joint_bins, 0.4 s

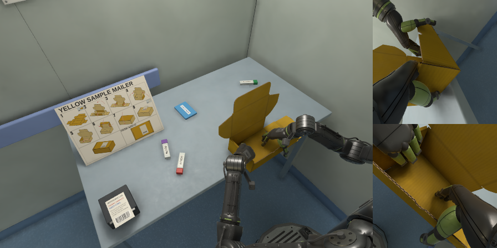R joints 39 14 -42 108 25 -104 36, 453 -50 808, -19 -3 -98, 96 22 -20, 96, tips 16 -8 122, 21 104 125, 4 106 125, -13 107 121, -28 104 102. L joints 35 39 -39 106 67 -59 -57, 499 114 801, 48 -7 -87, -3 100 -9, 5, tips 10 -36 123, 21 -56 124, 4 -57 124, -12 -58 121, -28 -59 109. Torso joints 340. Base. Camera 123 569 1687, 59 -30 -75, -50 -87 -5

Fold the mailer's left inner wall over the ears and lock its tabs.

128 128 128 127 128 129 128 255 127 128 128 128 128 128 128 131 129 128 128 128 128 128 128 128 128 128 128 128 128 128 0 128 128 128 128 128 128 128 128 128 128 128 128 128 128 128 128 128 128 128
